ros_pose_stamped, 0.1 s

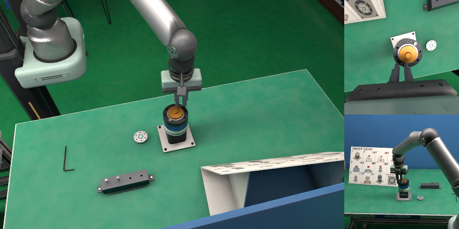R 438 -408 145, 0 0 -100, -99 15 0, 12. Camera 291 -962 827, 13 60 -79, 97 -23 -2
pose: {position: {x: 0.4381, y: -0.4084, z: 0.1450}, orientation: {x: 0.652, y: -0.758, z: -0.001, w: 0.000}}
gripper: {position: 0.0119}

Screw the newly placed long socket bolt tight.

pose: {position: {x: 0.4395, y: -0.4088, z: 0.1450}, orientation: {x: 0.573, y: -0.820, z: -0.001, w: 0.000}}
gripper: {position: 0.0000}
